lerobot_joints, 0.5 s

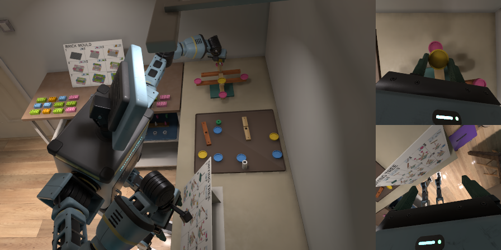R joints 143 42 -87 104 -63 106 -114, 431 -199 403, 0 0 -100, 0 -100 0, 110. L joints 85 103 -82 58 -100 60 59, 189 925 164, -7 50 -87, 99 10 -3, 47. Torso joints 430. Base. Camera 727 -471 1274, -35 56 -75, 91 39 -12
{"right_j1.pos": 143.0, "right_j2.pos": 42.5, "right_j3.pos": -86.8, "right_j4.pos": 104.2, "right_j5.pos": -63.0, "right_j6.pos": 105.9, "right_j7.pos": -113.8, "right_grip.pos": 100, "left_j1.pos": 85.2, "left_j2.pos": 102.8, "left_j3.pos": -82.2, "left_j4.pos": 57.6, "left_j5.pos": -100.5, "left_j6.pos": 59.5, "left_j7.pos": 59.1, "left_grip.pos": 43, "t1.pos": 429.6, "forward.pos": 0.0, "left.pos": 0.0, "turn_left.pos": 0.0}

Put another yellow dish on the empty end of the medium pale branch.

{"right_j1.pos": 143.0, "right_j2.pos": 42.5, "right_j3.pos": -86.8, "right_j4.pos": 104.2, "right_j5.pos": -63.0, "right_j6.pos": 105.9, "right_j7.pos": -113.8, "right_grip.pos": 100, "left_j1.pos": 85.1, "left_j2.pos": 103.1, "left_j3.pos": -81.7, "left_j4.pos": 58.0, "left_j5.pos": -100.7, "left_j6.pos": 60.0, "left_j7.pos": 59.3, "left_grip.pos": 59, "t1.pos": 429.6, "forward.pos": 0.0, "left.pos": 0.0, "turn_left.pos": 0.0}
